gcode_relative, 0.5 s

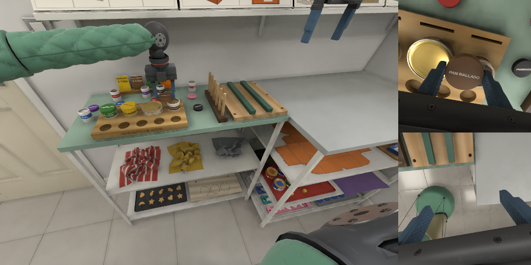R 505 -543 309, 0 0 -100, 0 -100 0, 110. L 733 -93 86, 0 0 -100, -14 -99 0, 59. Base. Camera 138 -33 397, 70 -25 -67, -34 -94 0

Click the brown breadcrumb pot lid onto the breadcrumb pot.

T1 G91 G1 X0.2 Y0.3 Z0.0
T2 G91 G1 X-11.9 Y-25.0 Z-1.3 A0.0 B0.0 C0.0 S50.5
